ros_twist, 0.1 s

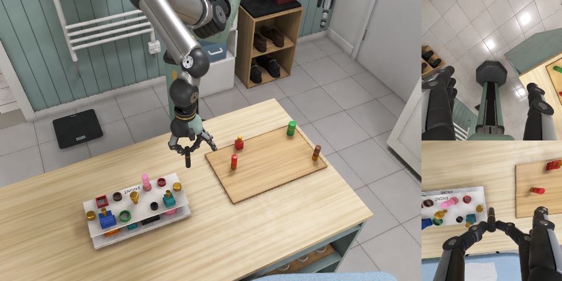R 130 -720 228, 0 1 -100, 81 58 0, 11, tips 0 -16 144, 23 84 143, 0 13 146, -23 79 145. L 484 29 315, 0 0 -100, 0 -100 0, 126, tips 0 76 145, 23 -74 147, 0 -74 147, -23 -74 147. Base. Camera 378 -1441 1122, -16 65 -75, 97 24 0

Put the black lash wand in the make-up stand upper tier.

right_twist: {linear: {x: -0.124, y: -0.189, z: 0.035}, angular: {x: 0.00, y: 0.00, z: 0.00}}
right_gripper: {position: 0.000}
right_thumb: {thumb_x: 0.000, thumb_y: 0.000, thumb_z: 0.000}
right_index: {index_x: 0.000, index_y: 0.000, index_z: 0.000}
right_middle: {middle_x: 0.000, middle_y: 0.000, middle_z: 0.000}
right_ring: {ring_x: 0.000, ring_y: 0.000, ring_z: 0.000}
left_twist: {linear: {x: 0.000, y: 0.000, z: 0.000}, angular: {x: 0.00, y: 0.00, z: 0.00}}
left_gripper: {position: 0.126}
left_thumb: {thumb_x: 0.000, thumb_y: 0.000, thumb_z: 0.000}
left_index: {index_x: 0.000, index_y: 0.000, index_z: 0.000}
left_middle: {middle_x: 0.000, middle_y: 0.000, middle_z: 0.000}
left_ring: {ring_x: 0.000, ring_y: 0.000, ring_z: 0.000}
cmd_vel: {linear: {x: 0.000, y: 0.000}, angular: {z: 0.00}}
